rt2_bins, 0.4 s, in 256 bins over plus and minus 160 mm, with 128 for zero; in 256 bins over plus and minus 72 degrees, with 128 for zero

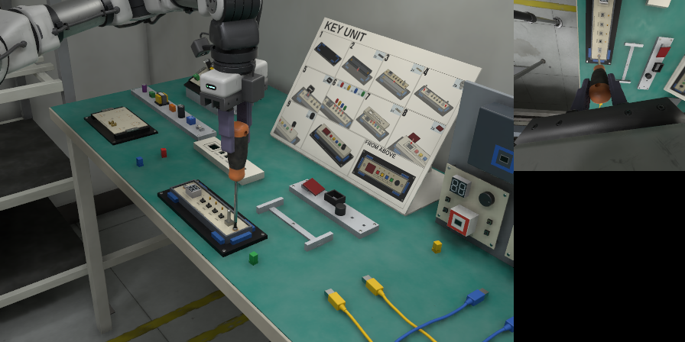R 565 -260 196, 1 -2 -100, 95 32 0, 31. Base. Camera 101 -936 602, 52 70 -49, 81 -59 2

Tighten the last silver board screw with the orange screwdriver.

0 128 128 135 128 128 150 205 128 128 128
